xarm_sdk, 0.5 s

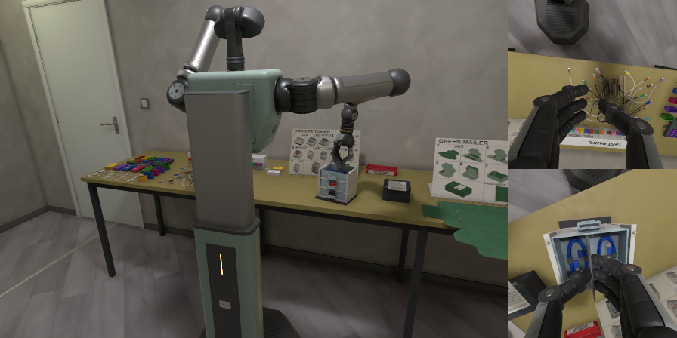R 498 -337 189, 5 12 -99, 32 94 13, 0, tips 0 -9 144, 23 5 146, 0 6 146, -23 6 146. L 398 332 334, 1 1 -100, -1 100 1, 15, tips 0 17 144, 23 -15 146, 0 -16 146, -23 -15 146. Base. Camera -991 -457 659, 88 34 -32, 35 -94 -4
right.set_servo_cartesian([498.4, -336.9, 188.6, 172.3, 0.3, 161.4])
right.set_gripper_position(0)
right.move_thumb(0.0, -8.6, 143.6)
right.move_index(23.0, 5.4, 146.1)
right.move_middle(0.0, 5.9, 145.8)
right.move_ring(-23.0, 6.2, 146.1)
left.set_servo_cartesian([398.2, 331.6, 334.4, 179.5, 0.3, -179.4])
left.set_gripper_position(103)
left.move_thumb(0.0, 17.5, 144.4)
left.move_index(23.0, -15.2, 146.3)
left.move_middle(0.0, -15.6, 146.2)
left.move_ring(-23.0, -15.3, 146.3)
base.move(0.0, 0.0, 0.0)

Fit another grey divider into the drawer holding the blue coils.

right.set_servo_cartesian([500.7, -328.1, 187.3, 171.8, 0.5, 161.9])
right.move_thumb(0.0, 15.4, 129.1)
right.move_index(23.0, -7.6, 139.3)
right.move_middle(0.0, -6.4, 139.7)
right.move_ring(-23.0, -7.7, 139.1)
left.set_servo_cartesian([398.2, 331.4, 334.5, 179.5, 0.3, -179.4])
left.set_gripper_position(108)
left.move_thumb(0.0, 17.6, 144.3)
left.move_index(23.0, -15.3, 146.3)
left.move_middle(0.0, -15.7, 146.1)
left.move_ring(-23.0, -16.1, 146.4)
